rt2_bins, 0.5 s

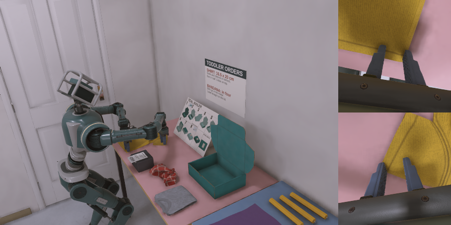R 534 -122 18, 1 0 -100, 2 100 0, 30. L 281 -43 18, -1 0 -100, -1 -100 0, 31. Base. Camera -291 -1728 1055, 44 80 -41, 85 -51 -8

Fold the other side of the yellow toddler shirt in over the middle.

0 128 128 122 128 128 126 198 128 128 123 128 128 128 200 128 128 128
